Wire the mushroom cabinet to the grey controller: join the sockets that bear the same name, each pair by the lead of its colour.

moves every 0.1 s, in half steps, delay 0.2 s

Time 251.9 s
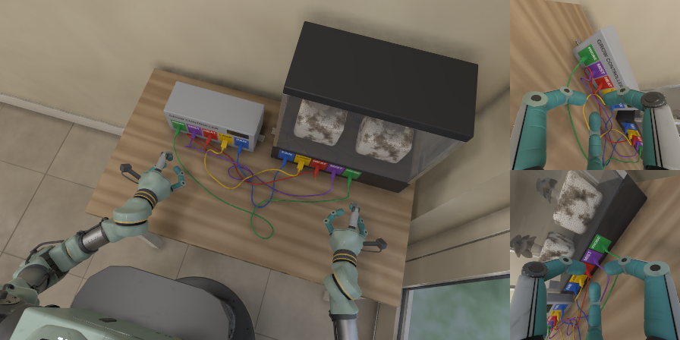C568 R574745317526532591491595469030t500477633i520511632m480511632e557728193 L444742350525547585513412545028t500522633i519489632m480489633e370741274

hold
hold
hold
hold
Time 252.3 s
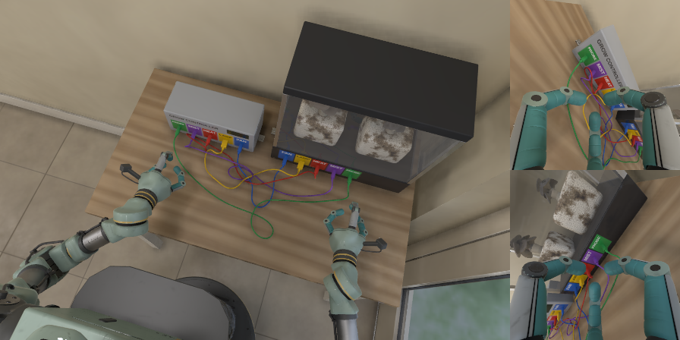C568 R574745317526532591491595469030t500477633i520511632m480511632e557728193 L444742350525547585513412545028t500522633i519489632m480489633e370741274

done
